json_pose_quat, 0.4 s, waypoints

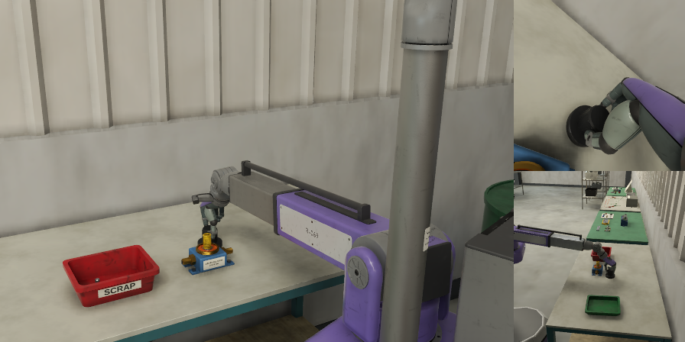R 827 -263 47, 0 0 -100, 91 -40 0, 19, tips 15 18 122, 15 70 122, 7 34 83, -9 30 75, -17 31 66. Camera -368 817 759, 65 -70 -31, -73 -68 1
{"arm": {"position": [0.827, -0.263, 0.047], "rotation": [0.001, 0.838, 0.546, 0.000], "gripper": 0.019, "thumb": [0.015, 0.018, 0.122], "index": [0.015, 0.070, 0.122], "middle": [0.007, 0.034, 0.083], "ring": [-0.009, 0.030, 0.075], "little": [-0.017, 0.031, 0.066]}}

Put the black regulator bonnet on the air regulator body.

{"arm": {"position": [0.827, -0.262, 0.053], "rotation": [0.001, 0.833, 0.553, -0.001], "gripper": 0.003, "thumb": [0.018, 0.052, 0.110], "index": [0.020, 0.036, 0.112], "middle": [0.007, 0.032, 0.076], "ring": [-0.008, 0.029, 0.069], "little": [-0.016, 0.030, 0.061]}}
